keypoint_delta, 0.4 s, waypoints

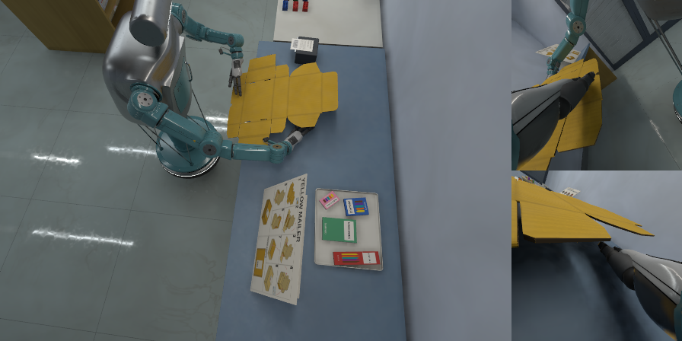R 158 1174 608, 14 91 38, 78 -34 52, 29, tips 56 104 74, 27 143 97, 4 153 102. L -135 1194 961, 2 97 -23, -10 23 97, 30, tips 55 -104 75, 27 -144 97, 5 -154 101. Base. Camera 1920, -3 93 35, 100 3 0

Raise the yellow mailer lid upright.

R507501520503498504496500499t500499500i500500500m500500500 L504470499498499495499501504i500500500m499504504
